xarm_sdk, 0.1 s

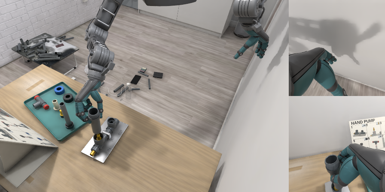R 598 -521 186, 60 14 -79, 24 -97 1, 26, tips 15 26 124, 23 68 126, 7 67 125, -10 43 56. L 557 128 317, -2 -6 -100, -8 -100 6, 96, tips 15 12 123, 21 -106 124, 4 -106 125, -13 -107 122. Base. Camera 1078 -514 766, -66 25 -71, 31 95 5
right.set_servo_cartesian([597.5, -521.2, 186.1, 179.5, -38.0, 14.3])
right.set_gripper_position(233)
right.move_thumb(15.1, 25.9, 124.0)
right.move_index(23.4, 67.6, 125.7)
right.move_middle(6.8, 66.7, 125.0)
right.move_ring(-9.9, 43.0, 56.1)
left.set_servo_cartesian([557.2, 128.0, 317.0, 176.6, 1.1, -4.5])
left.set_gripper_position(850)
left.move_thumb(15.0, 12.0, 123.1)
left.move_index(21.1, -105.7, 124.2)
left.move_middle(4.0, -106.2, 125.3)
left.move_ring(-12.6, -106.9, 121.5)
base.move(0.0, 0.0, 0.0)

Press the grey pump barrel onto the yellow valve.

right.set_servo_cartesian([603.7, -520.1, 181.5, 179.6, -37.9, 15.1])
right.set_gripper_position(102)
right.move_thumb(18.1, 54.4, 114.0)
right.move_index(21.2, 50.1, 120.4)
right.move_middle(5.9, 51.7, 119.0)
right.move_ring(-9.8, 42.6, 56.0)
left.set_servo_cartesian([556.4, 128.3, 316.6, 176.6, 1.2, -4.6])
base.move(0.0, 0.1, 0.0)
